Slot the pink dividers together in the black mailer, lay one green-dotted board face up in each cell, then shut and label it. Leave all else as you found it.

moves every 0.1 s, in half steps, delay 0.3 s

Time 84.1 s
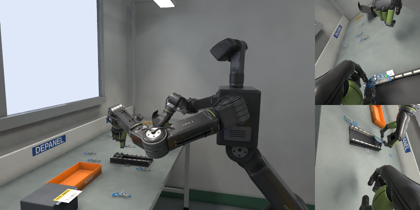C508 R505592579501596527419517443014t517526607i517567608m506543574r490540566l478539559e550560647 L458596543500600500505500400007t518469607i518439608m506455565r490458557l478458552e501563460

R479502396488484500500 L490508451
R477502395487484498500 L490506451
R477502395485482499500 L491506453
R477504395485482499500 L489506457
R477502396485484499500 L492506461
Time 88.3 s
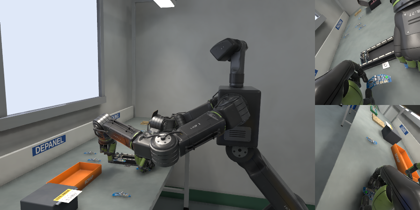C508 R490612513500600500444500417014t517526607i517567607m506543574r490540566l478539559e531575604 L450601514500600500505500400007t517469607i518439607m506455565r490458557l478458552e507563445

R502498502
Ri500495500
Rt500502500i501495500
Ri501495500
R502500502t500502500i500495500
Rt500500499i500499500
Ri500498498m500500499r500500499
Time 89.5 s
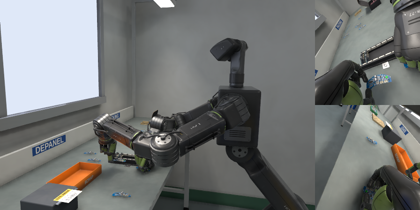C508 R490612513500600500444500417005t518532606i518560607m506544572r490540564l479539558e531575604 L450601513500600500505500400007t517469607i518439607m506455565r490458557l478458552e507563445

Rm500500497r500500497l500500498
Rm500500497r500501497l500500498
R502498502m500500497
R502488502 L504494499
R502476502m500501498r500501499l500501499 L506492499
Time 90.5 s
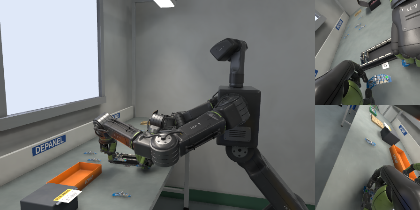C508 R490606513500600500444500417004t518532606i518559608m506545565r490541558l478541553e529572604 L451600513500600500505500400007t517469607i518439607m506455565r490458557l478458552e508563444

R509474586498534500500 L509484496
R509478598500540500500 L509484494
R509476604500544500500 L511482494
R511476606500544500500 L513482491
R511476606500544500500e534488567 L513480491
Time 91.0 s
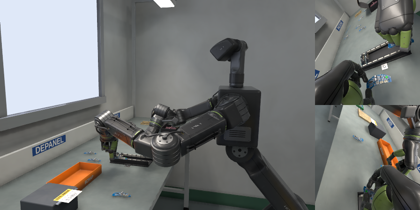C508 R491597529500600500426499433004t518532606i518559608m506545565r490541558l478541553e533571618 L453597512500600500505500400007t517469607i518439607m506455565r490458557l478458552e509562442

R511476606502544500500 L513478491
R510476610502546498500 L513476491
R511478608500546498500 L514476489
R511478606500544500500 L516476491
R511476608502544500500 L516474489
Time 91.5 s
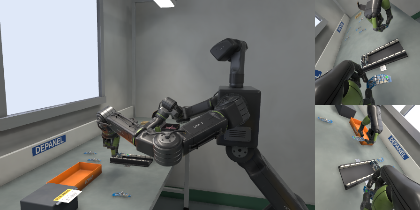C508 R493591558499600500405499468004t518532606i518559608m506545565r490541558l478541553e543569636 L455592509500600500505500400007t517469607i518439607m506455565r490458557l478458552e510560439

R510476608502544500500 L516472489
R510476608500544500500 L518470486
R509478598500540498500e540476539 L516472489
R507486556502524498500 L511482494
R504494520502510500500
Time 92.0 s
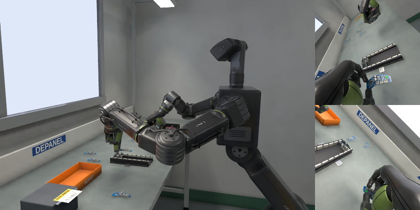C508 R495585586499600500400499510004t518532606i518559608m506545565r490541558l478541553e555565649 L459586506500600500505500400007t517469607i518439607m506455565r490458557l478458552e512557435

hold
hold
L502498500
hold
R502498500
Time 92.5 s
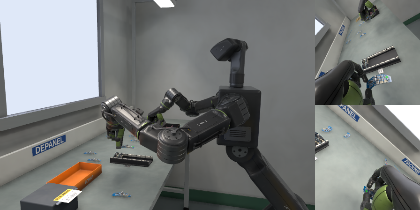C508 R496583597500600500403500525004t518532606i518559608m506545565r490541558l478541553e558563652 L461583505500600500505500400007t517469607i518439607m506455565r490458557l478458552e512557434

L502498500
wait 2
R502498500 L502498500t501498499
B500498500
B500493499
B499485497
B498477495
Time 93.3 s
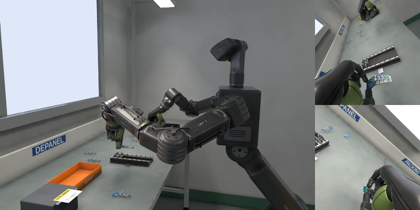C508 R496583597500600500403500525004t518532606i518559608m506545565r490541558l478541553e558563652 L461583505500600500505500400007t518469607i518439607m506455565r490458557l478458552e513557434

B498470494
B498463493
B497457492
B497452491
B496446490
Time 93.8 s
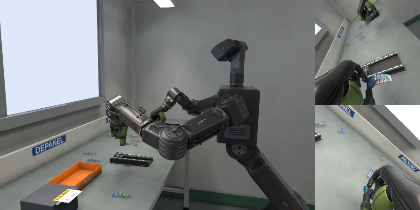C508 R502583611500600500404500526004t518532606i518559608m506545565r490541558l478541553e565563665 L464583520500600500503500400007t518469607i518439607m506455565r490458557l478458552e515557449

B496442490
R502498502 B496438489
B496434488
B495432487
B495431487
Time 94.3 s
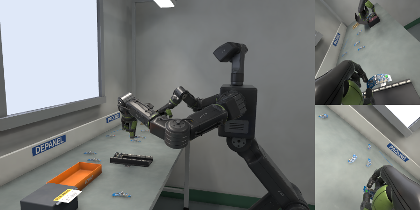C508 R514583642500600500405500530004t518532606i518559608m506545565r490541558l478541553e578563694 L473583552500600500500500400007t518469607i518439607m506455565r490458557l478458552e521557479

B495431487
B495431487
B495432487
B495433487
B495436488
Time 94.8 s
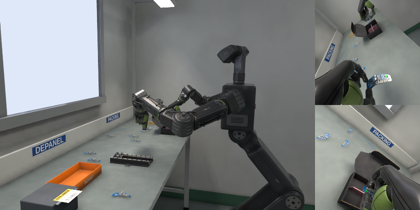C508 R531583681500600500406500535004t518532606i518559608m506545565r490541558l478541553e598563730 L486583594500600500495500400007t518469607i518439607m506455565r490458557l478458552e530557518

B496439489
B497445490
B497449491
B497454491
B497460492
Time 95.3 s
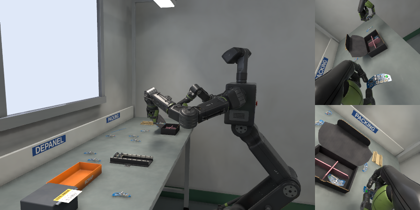C508 R548583717500600500408500539004t518532606i518559608m506545565r490541558l478541553e617563762 L500583631500600500490500400007t518469607i518439607m506455565r490458557l478458552e540557553

B497467494
B498474496
B499482497
B500489497
hold
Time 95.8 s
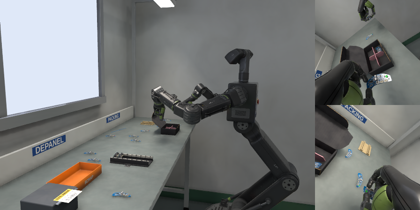C508 R560583737500600500409500541004t518532606i518559608m506545565r490541558l478541553e629563780 L509583652500600500488500401007t518469607i518439607m506455565r490458557l478458552e547557574

hold
hold
hold
hold
hold
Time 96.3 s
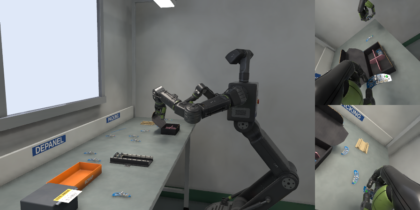C508 R560583739500600500409500541004t518532606i518559608m506545565r490541558l478541553e631563783 L509583655500600500487500401007t518469607i518439607m506455565r490458557l478458552e548557577

hold
hold
R499498494498500500500
R482498463490500502500
R465496429480502504500
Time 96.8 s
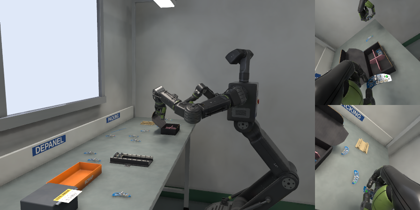C508 R561583739500600500409500541004t518532606i518559608m506545565r490541558l478541553e631563783 L509583655500600500487500401007t518469607i518439607m506455565r490458557l478458552e548557577

R456496413475502505500
R456496411473502507500
R456496411473502507500
R458498413473500507500
R458498413475500507500e456518452
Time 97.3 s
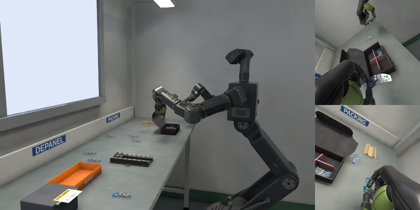C508 R551583721497598483409504542004t518532606i518559608m506545565r490541558l478541553e619568774 L509583655500600500487500401007t518469607i518439607m506455565r490458557l478458552e548557577

R456498413475502507500e457516449
R456496413473502506500e461518447
R458500413473502506500
R458498415475502507500
R459500416475502507500
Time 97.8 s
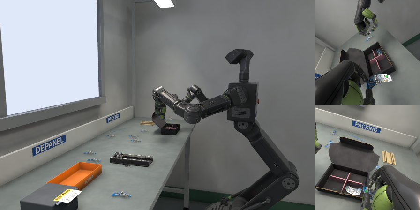C508 R539582696492591459409510541004t518532606i518559608m506545565r490541558l478541553e607573760 L509583655500600500487500401007t518469607i518439607m506455565r490458557l478458552e548557577

R465504426477502507500
R472512440481502506500
R485526466
R496532489496500501500
R502522502
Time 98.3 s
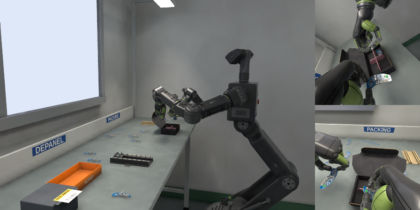C508 R528583675487580441410515540004t518532606i518559608m506545565r490541558l478541553e601579745 L509583655500600500487500401007t518469607i518439607m506455565r490458557l478458552e548557577

hold
hold
R502498500
R502502500498500502500
R502516500498496509500
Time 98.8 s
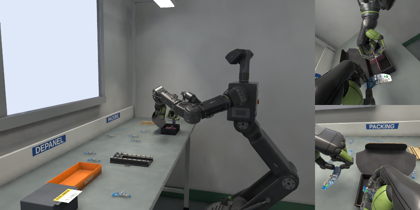C508 R527588673487579440410515540004t518532606i518559608m506545565r490541558l478541553e602582744 L509583655500600500487500401007t518469607i518439607m506455565r490458557l478458552e548557577

R502534500496492511500e525522513
R502540500498494509500
R502536502
R504528501
R504524501
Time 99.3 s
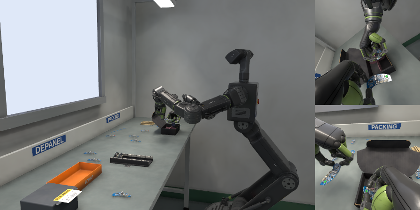C508 R527594673485577438407511536004t518532606i518559608m506545565r490541558l478541553e606586746 L509583655500600500487500401007t518469607i518439607m506455565r490458557l478458552e548557577

R502518502
R502514502
R502508502
hold
hold
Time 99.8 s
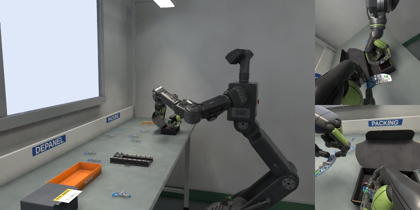C508 R527601673484577438407510536004t518532606i518559608m506545565r490541558l478541553e609589746 L509583655500600500487500401007t518469607i518439607m506455565r490458557l478458552e548557577

hold
Rt499501499r500501499
R502496500t500501500i500499500r500501500
Rt500499500i500501500r500499500
Rt500496500i499504500r500499500
Rt500494500i499507500r500499501
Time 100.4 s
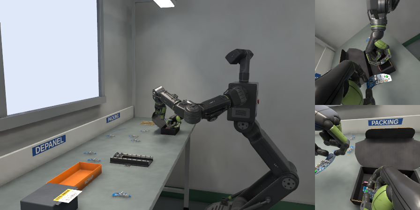C508 R527601673484577438407510536004t517532607i518559608m506545565r490542557l478541553e609589746 L509583655500600500487500401007t518469607i518439607m506455565r490458557l478458552e548557577

Rt500494501i499507500m500499505r500499503l500500502
Rt500497500m500500506r500499506l500499503
Rm500500506
Rm500500505r500500504
Rl500500502
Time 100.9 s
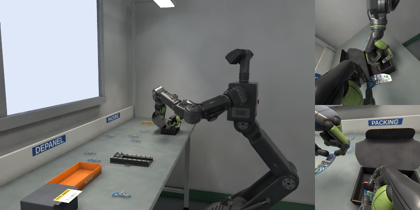C508 R527601673484577438407510536014t517526607i517567608m506544569r491540561l478540554e609589746 L509583655500600500487500401007t518469607i518439607m506455565r490458557l478458552e548557577

R502494502r500500502
R502486502m500500501
R502474502l500500502
R502458500l501499503
R501448506l501499502
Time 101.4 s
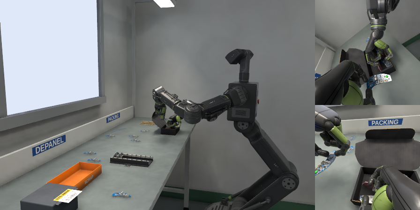C508 R527600673484577438407510536014t517526607i517568608m506544573r491540565l478540557e609588746 L509583655500600500487500401007t518469607i518439607m506455565r490458557l478458552e548557577

R502450528493500495500
R503460556488502490500e506478538
R503476585483502487500e523482553
R500484604478502484500
R500492612474502483500
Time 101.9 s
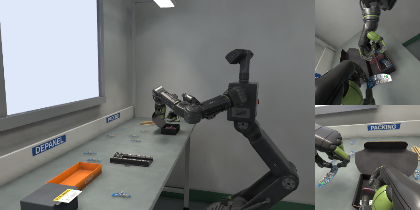C508 R527589678487575435408515536014t517526607i517568608m506544574r491540566l479539559e607584750 L509583655500600500487500401007t518469607i518439607m506455565r490458557l478458552e548557577

R500492614474504481500
R500490614476504480500
R500490614476504482500
R500490614474504483500
R502492614474502481500
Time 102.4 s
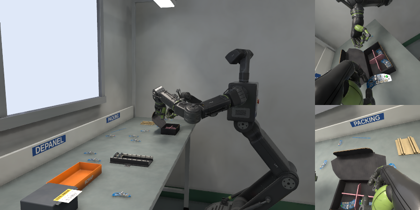C508 R527586707496560420414538533014t517526607i517568608m506544574r491540566l479539559e616581763 L509583655500600500487500401007t518469607i518439607m506455565r490458557l478458552e548557577

R503492616476502480500
R502496614476504482500
R500498614476504482500
R502500602478502482500
R502500561485502489500
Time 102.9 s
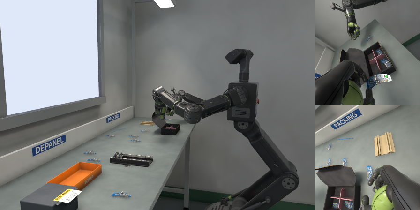C508 R526584737502540408423559524014t517526607i517568608m506544574r491540566l479539559e618575769 L509583655500600500487500401007t518469607i518439607m506455565r490458557l478458552e548557576

hold
hold
Lt500498498i500503499
hold
hold
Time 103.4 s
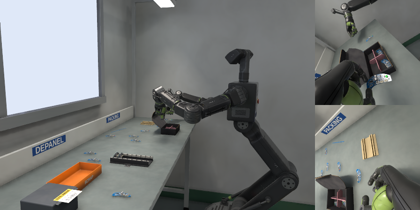C508 R526583751504529405428567518014t517526607i517568608m506544574r491540566l479539559e614569770 L509583655500600500487500401007t518469607i518439607m506455565r490458557l478458552e548557576

B495500500
B482499499
B466498497
B454497496
B451497496
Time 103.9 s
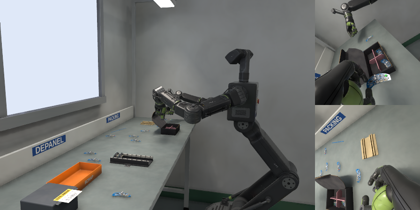C508 R528585750504530405429568518014t517526607i517568608m506544574r491540566l479539559e617569769 L511584655501600500487500401007t518469606i518438608m506455565r490458557l478458552e551557575

B457497497
B471498498
hold
hold
hold
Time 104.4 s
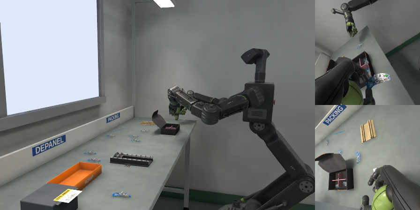C508 R553583743502530405428567520014t517526607i517568608m506544574r491540566l479539559e639569761 L535582647499600501486501401007t518469606i518438608m506455565r490458557l478458552e570557569

hold
hold
R514490497
hold
hold
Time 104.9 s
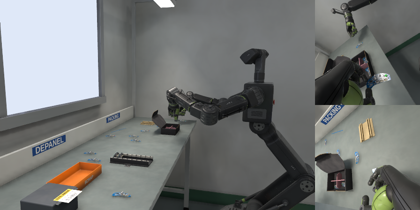C508 R550584744502530405429568519014t517526607i517568608m506544574r491540566l479539559e639569761 L532583648500600500486500401007t518469606i518438608m506455565r490458557l478458552e570557569

hold
hold
Rt500501500i500499500 L500496522496480513500
Rt500504499i501496499m500500499r500501499l500500499 L497494547493460526500
Rt500502499i500498499m499500500r499500500l500501500 L496492560490452531500
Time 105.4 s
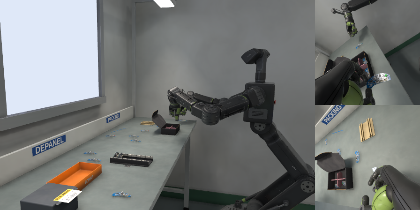C508 R551584744502530405429568519014t517526607i517568608m506544574r491540566l479539559e639569761 L532583648500600500486500401007t518469606i518438608m506455565r490458557l478458552e570557569

Rt500501500i500501500m500500501l500500501 L494494560490450531500
Rt500499501i500501501m500500501r500500501l500500501 L494494560492450532500
L494494560492450532500
Rt500499500 L491494559492450532500
L491494559492452532500
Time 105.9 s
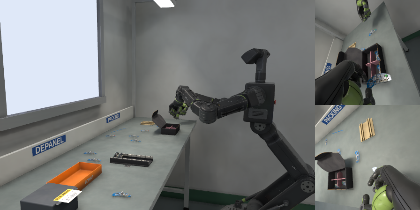C508 R551584744502530405429568519012t517528606i517567608m506544574r490540566l479539560e639569761 L530582662478597487528493404006t518468606i518439608m506455565r490458557l478458552e567556576

L491494559492452532500
L491494559492450532500
L489496559490450531500
L489496559490450531500
L489496559490452531500t499500500i501504498
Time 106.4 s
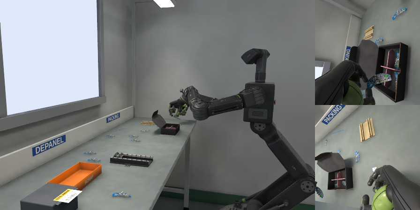C508 R551584744502530405429567519012t517527606i518566608m506544574r490540566l479539560e639569761 L526581677462586465568500427006t518468606i518439608m506455565r490458557l478458552e561556602

L489498557490452531500
L490502551491456528500
L492508542493464524500
L495524524495478515500
L499536504499492506500
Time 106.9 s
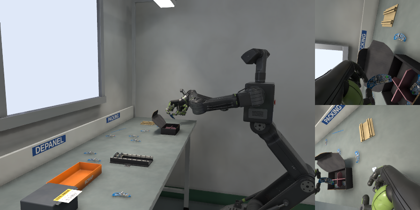C508 R551584744502530405429567519012t517527606i518566608m506544574r490540566l479539560e639569761 L523580692462571441591517462007t517469607i518439608m506455565r490458557l478458552e567554635

L499526496
hold
L502500498
hold
L502498498
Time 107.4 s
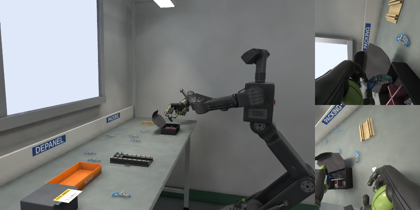C508 R551584744502530405429567519012t517527606i518566608m506544574r490540566l479539560e639569761 L522586695464567435593523471007t517469607i518439608m506455565r490458557l478458552e572556643

hold
L499498494
R501496496
L501498494
hold
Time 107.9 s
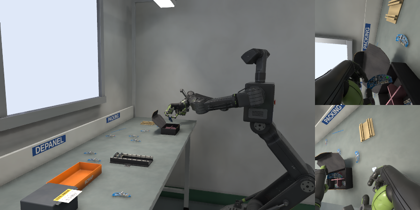C508 R551584744502530405429567519012t517527606i518566608m506544574r490540566l479539560e639569761 L522586695463567436593523471007t517469607i518439608m506455565r490458557l478458552e572556643

R501498496
hold
L499504494506494501500
L498518490516484501500e505506503
L498532490518482500500t500498498
L500540492512490500500
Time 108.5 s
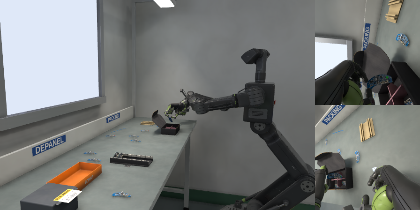C508 R551584744502530405429567519012t517527606i518566608m506544574r490540566l479539560e639569761 L522586695464567436593523471007t517469607i518439608m506455565r490458557l478458552e571557643

L501540496
L502534498e503504504
L502526498e501496506
L502518498
L502512498
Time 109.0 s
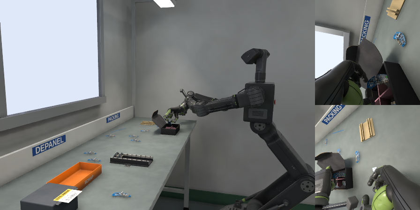C508 R551584744502530405429567519012t517527606i518566608m506544574r490540566l479539560e639569761 L521596694470574440595525483007t517469606i518439608m506455565r490458557l478458552e573560643

hold
hold
hold
Lt500499500i500502499
Lt501500500i500501500
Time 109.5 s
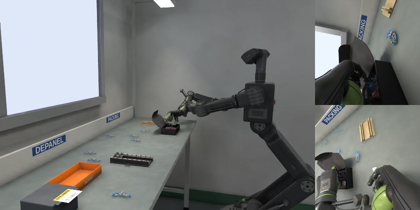C508 R551584744502530405429567519012t517527606i518566608m506544574r490540566l479539560e639569761 L522600694470574440595525483007t517469606i518439608m506455565r490458557l478458552e573561643

Lt500502500i500498500
Lt500505501i500495500
Lt499505500
Li499495500m500501504r500501504l500500502
Lt500501499m500500506l501502505
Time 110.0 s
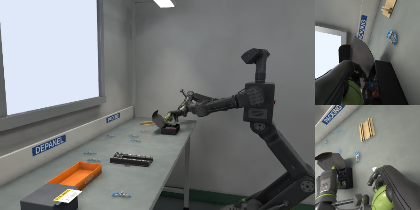C508 R551584744502530405429567519012t517527606i518566608m506544574r490540566l479539560e639569761 L522600694470574440595525483010t518471607i518437608m506455565r490458557l478458552e573561643

L502496498m500500506
Lm500500505r500500502l500500503
Lm500501504r500500502l500500502
L502492498r500500502
L502482498r500500502
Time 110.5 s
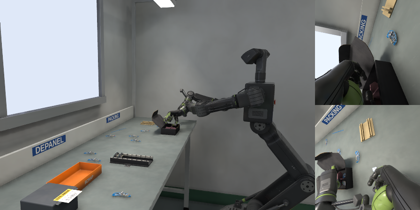C508 R551584744502530405429567519012t517527606i518566608m506544574r490540566l479539560e639569761 L522600694470574440595525483015t517474606i517432608m506456572r490459562l479460557e573561643

L501470496r500500502l500500501
L501458496r500500502l500500501
L496444493
L491436487498502498500r500501501
L483428477495504497500l501501501
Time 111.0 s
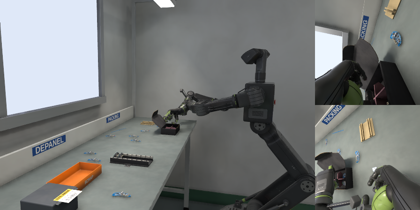C508 R551584744502530405429567519012t517527606i518566608m506544574r490540566l479539560e639569761 L522595694469574440595525482015t517474606i517432608m506457574r490459565l478460559e572558643

L473424465495508497500e473456467
L476418462499512496500e471454455
L496414468507514493500e474456450
L515426474509508496500
L523450473503494504500e492474479
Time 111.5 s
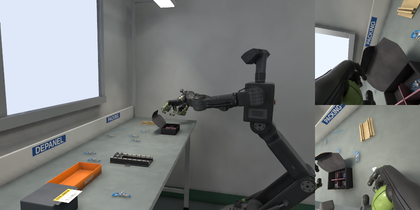C508 R551584744502530405429568519012t517527606i518566608m506544574r490540566l479539560e639569761 L516576688468573440595522476015t517474606i517432608m506457574r490460566l479461560e566548635

L527470474497484507500e495444495
Re496498499 L522482475497482507500e500418498
L511490482e501440496
Le502478498
hold
